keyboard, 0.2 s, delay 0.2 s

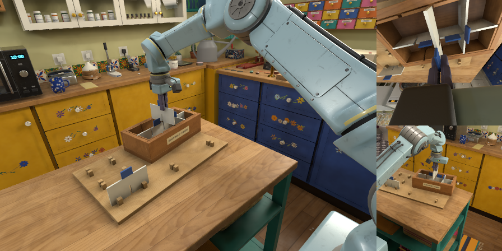R -101 264 698, 0 100 1, 62 -1 78, 3. Base. Camera 1279, -2 44 90, 100 5 0

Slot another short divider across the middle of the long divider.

> f16 x3
